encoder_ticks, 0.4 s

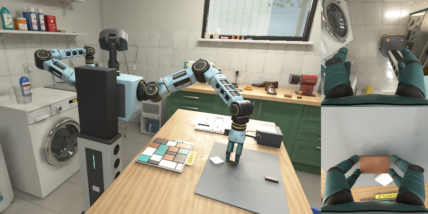R joints 149 54 67 86 55 66 -132, -58 -688 39, 0 -1 -100, -99 13 0, 65, tips 19 -40 130, 19 41 131, -19 41 131, -19 -40 131. L joints 37 121 -12 128 -53 96 -63, 299 349 200, -1 1 -100, 0 -100 -1, 112, tips 19 66 131, 19 -66 131, -19 -66 131, -19 66 131. Torso joints 637. Base. Camera -899 -647 522, 89 33 -32, 36 -93 3
3748,2658,2811,3028,2674,2797,545,65,19,-40,130,19,41,131,-19,41,131,-19,-40,131,2468,3425,1915,3503,1447,3136,1328,112,19,66,131,19,-66,131,-19,-66,131,-19,66,131,637,0,0,2048

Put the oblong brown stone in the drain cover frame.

3633,2472,2928,3229,2690,2769,790,50,19,-23,129,19,15,127,-19,16,127,-19,-17,128,2469,3425,1913,3504,1448,3136,1328,112,19,66,131,19,-66,131,-19,-66,131,-19,66,131,637,0,0,2048
